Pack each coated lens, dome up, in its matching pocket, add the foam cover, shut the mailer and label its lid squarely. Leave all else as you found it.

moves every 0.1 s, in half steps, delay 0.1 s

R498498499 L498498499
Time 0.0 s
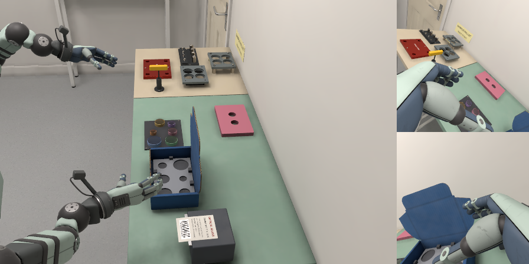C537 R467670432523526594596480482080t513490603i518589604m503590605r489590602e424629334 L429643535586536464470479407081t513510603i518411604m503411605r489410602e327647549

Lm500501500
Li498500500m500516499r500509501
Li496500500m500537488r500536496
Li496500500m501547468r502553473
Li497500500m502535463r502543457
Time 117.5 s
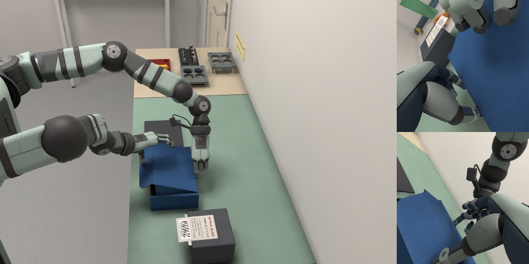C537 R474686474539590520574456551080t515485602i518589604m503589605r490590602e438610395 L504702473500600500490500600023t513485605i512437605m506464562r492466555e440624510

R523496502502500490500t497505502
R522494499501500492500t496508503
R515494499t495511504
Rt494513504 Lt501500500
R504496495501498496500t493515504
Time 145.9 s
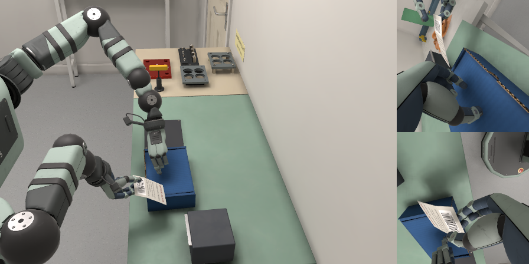C537 R463678434575532557463593497014t513525605i520553605m505552605r492534555e435624349 L478692471517599503485500599022t512485604i513437605m506464562r492466555e423606532

R501492509 L558478551
R506488519 L569492562
R514490537 L572500565
R519496552 L571500562
R518500560m501500500e521506559 L555498548501500498500
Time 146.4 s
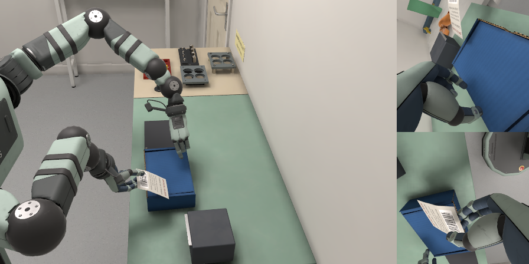C537 R466677442575533557463593497014t513525605i520553605m505552605r492534555e438622356 L495691486516599503484500599022t512485604i513437605m506464562r492466555e426609529

R518500562 L533498531
R518498562 L514498514
R517498557m500501500
R517498557
R517500557
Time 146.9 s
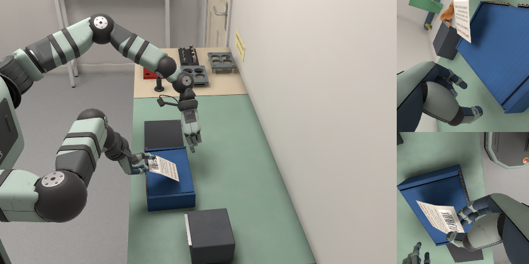C537 R471677458575533557462593496015t513525605i520553605m506553605r492534555e441622373 L500691490517599503484500599022t512485604i513437605m506464562r492466555e428611528

R516500550
R511498538
R506498519
hold
Rm500499500
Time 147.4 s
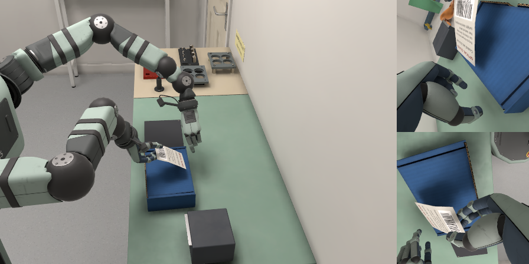C537 R475677467575533557462593496015t513525605i520553605m506553605r492534555e442622381 L500691490517599503484500599022t512485604i513437605m506464562r492466555e428611528

R497498497
hold
Rm499500500
hold
hold
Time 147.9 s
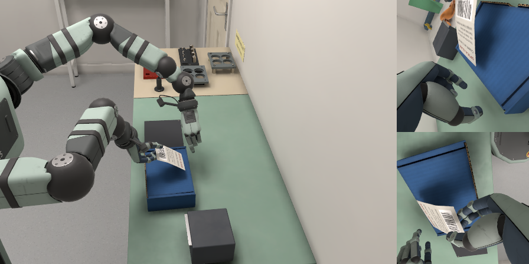C537 R475677467575533557462593497014t513525605i520553605m505552605r492534555e442622381 L500691490517599503484500599022t512485604i513437605m506464562r492466555e428611528

L497496497
hold
Rm501500500
hold
R498504499500502500500
R498514499500506500500
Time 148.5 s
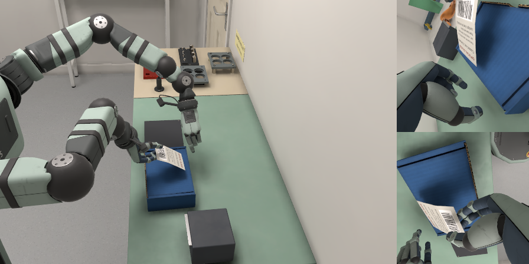C537 R475677467575533557462593497014t513525605i520553605m505552605r492534555e442622382 L500691490517599503484500599022t512485604i513437605m506464562r492466555e428610528

R497522501500508500500
R497526501500506500500
R496524499500504500500
R492522497
R491518497 L493498491
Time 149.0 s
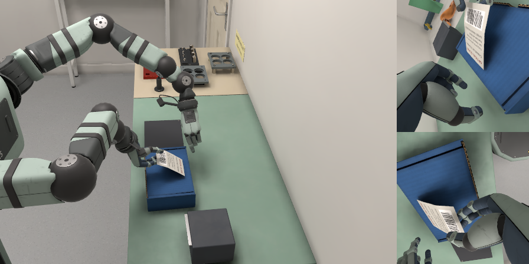C537 R475683468578533553462593498014t513525605i520553605m506552605r492534555e442626384 L500691490517599503484500599022t512485604i513437605m506464562r492466555e428610528

R489516496 L486498480
R489516496 L480498467
R489518496 L474500454
R491518497m499501501 L471500447
R492518497 L469500446e503500497
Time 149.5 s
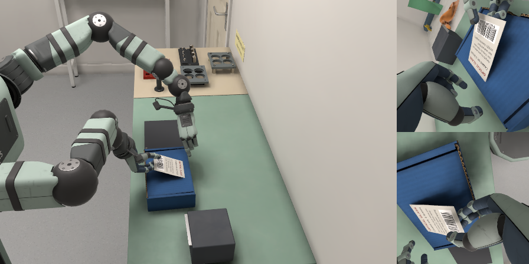C537 R472688467578533553462593498015t513525605i520553605m506553605r492534555e442629384 L496691483517598503484500599022t512485604i513437605m506464562r492466555e428608527

R494512498e503520499 L472502449
Re503516499 L472508455
L478516466
Rm501499499 L487520483
L494522493
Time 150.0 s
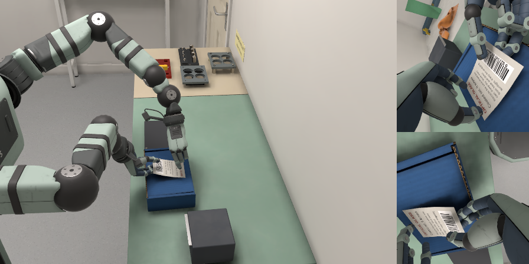C537 R472691467578533553462593498015t513525605i520553605m505553606r492534555e442631383 L490694472517598503484499599022t512485604i513437605m506464562r492466555e428609527

L495522496
L497516497
hold
hold
hold
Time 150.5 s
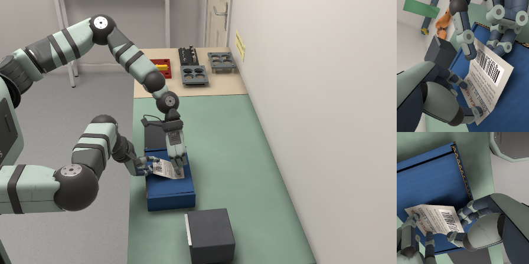C537 R472691467578533553462593498015t513525605i520553605m506553605r492534555e442631384 L489697471517598503484500599023t512486604i513437605m506464562r492466555e429611526

R494500498 L498506499
R492500497 Li500499501
R491498497
R489498496 Lt501499501
R485498494
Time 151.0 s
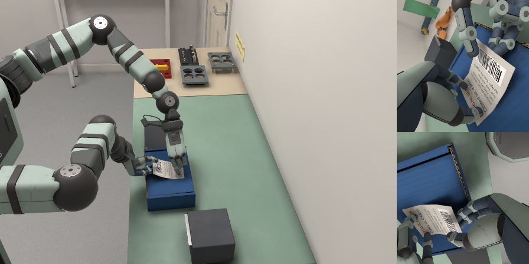C537 R470691467578533553462593498015t513525605i520553605m506553605r492534555e442631383 L489697471517598503484500599023t512486604i513437605m506464562r492466555e429611526

R482496496 Lt501498500
R482496496
R484496496
R491498497 Li500498500
hold
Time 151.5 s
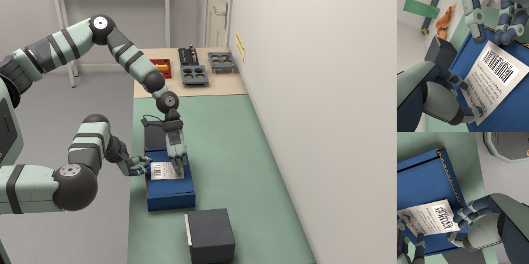C537 R466690466578533553462593498015t513525605i520553605m506553605r492534555e442631383 L489697471517598503484500599022t512485605i513437606m506464562r492466555e429611526

hold
hold
hold
R492496488
R482492474 L496504500i499498500
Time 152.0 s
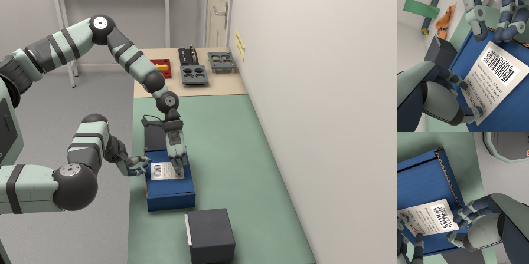C537 R466690466578533553462593498015t513525605i520553605m506553605r492534555e442630383 L489697471517598503484500599022t512485604i513437605m506464562r492466555e429611526

R473486452 L494496500
R471480434 L488490498
R481472418 L465488491
R495466411 L444492490t500501500i501501500
R499464410 L454504492
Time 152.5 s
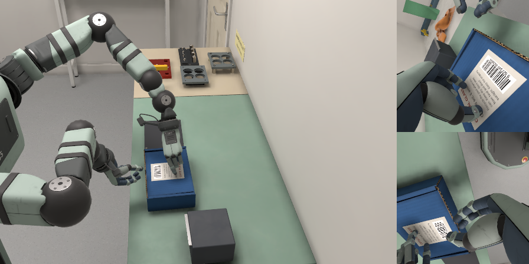C537 R461684448578533553462593498015t513525605i520553605m506553605r492534555e441626366 L483696470517598503484500599022t513484604i512435605m506464562r492466555e426608529

R501468417 L478514496
R505476436e476498432 L494516498
R504486461e484504458 L498506499
R501494481 L496496500
L489488500
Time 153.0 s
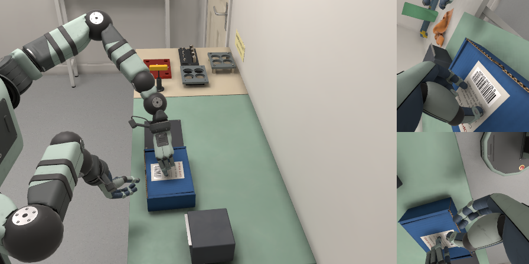C537 R462679433578533553462593498015t513525605i520553605m506553605r492534555e435624350 L480697470517598503484499599023t513485604i513436605m506464562r492466555e426609530

L465486496
L444492490
L454506492
L478516496
L494516498
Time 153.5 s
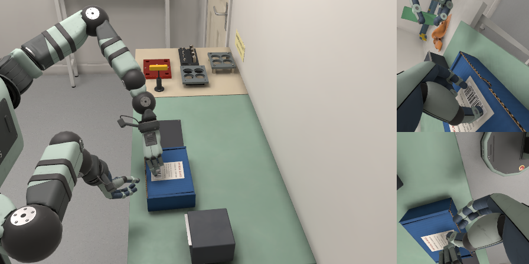C537 R462679434578533553463593498015t513525605i520553605m506553605r492534555e435623350 L471697469517598503484499599023t513485604i513436605m506464562r492466555e423607533

L501508498
L500508500
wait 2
Lt499498500
Li499498500
hold
R501500498 Lt499497500
Lt500497500
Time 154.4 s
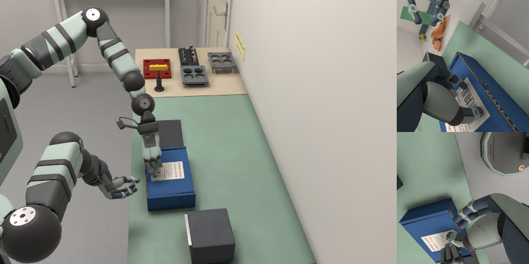C537 R462679433578533553462593498015t513525605i520553605m506553605r492534555e435624350 L471698468517598503484499599023t513486604i512437605m506464562r492466555e423608533

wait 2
L500494500
L500478504t500497500
L499456515500500496500t500499500
L492442533500500489500t500501500i501501500e457480535
L487442559502500482500e438488552
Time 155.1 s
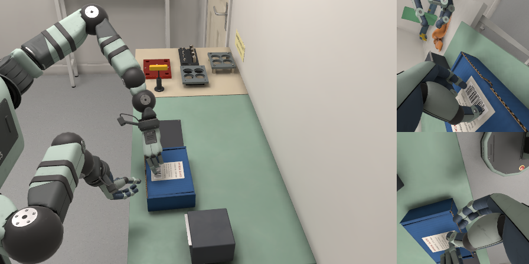C537 R463679433578533553462593498015t513525605i520553605m506553605r492534555e435623350 L472692471519598503484500599021t513483604i512436605m506464562r492466555e418604537

L484452577504500478500e425498560
R497500501 L485458588505500476500e416510561
L487460587505500474500e410522560
L487460582505500476500
L488464574504500478500
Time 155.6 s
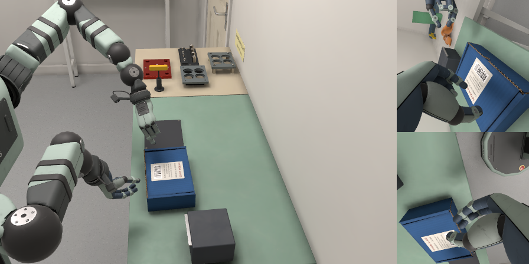C537 R462679434578533553462593498015t513525605i520553605m506553605r492534555e435624350 L469679493540592506484500599022t513485604i513436605m506464562r492466555e394608553

L489472553504500484500
L492482533503500491500e468538518
L496492516
hold
hold
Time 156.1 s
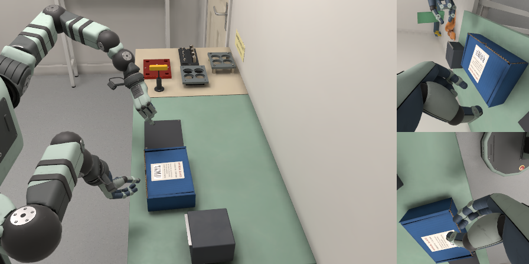C537 R462679434578533553462593498015t513525605i520553605m506553605r492534555e435624350 L468674503549587507485500599022t513485604i513436605m506464562r492466555e385617558

L497498497
L496498499501500498500
hold
hold
hold
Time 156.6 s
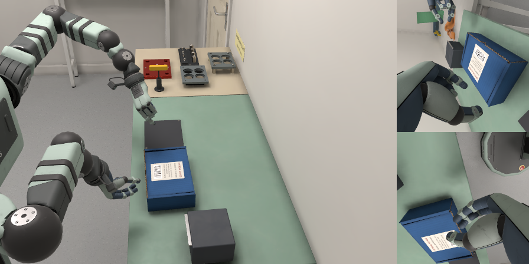C537 R462679434578533553462593498015t513525605i520553605m506553605r492534555e435624350 L468674503549587508485500599022t513485604i513436605m506464562r492466555e384617558

hold
L497498497
hold
hold
hold
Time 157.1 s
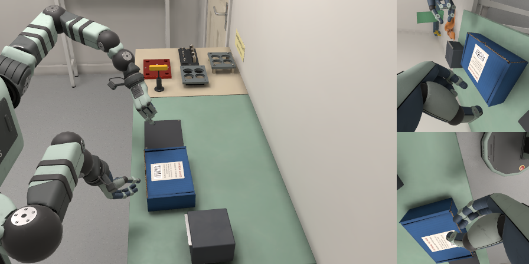C537 R462679434578533553462593498015t513525605i520553605m506553605r492534555e435624350 L468674503549587508485500599022t513485604i513436605m506464562r492466555e384617558

hold
hold
hold
hold
hold
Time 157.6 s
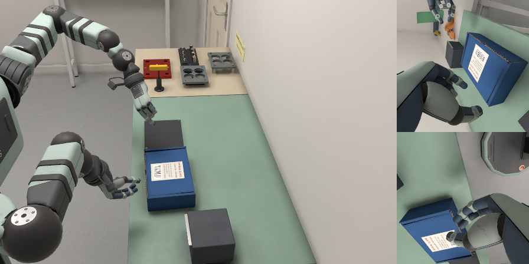C537 R462679434578533553462593498015t513525605i520553605m506553605r492534555e435624350 L468674503549587508485500599022t513485604i513436605m506464562r492466555e384617558

done
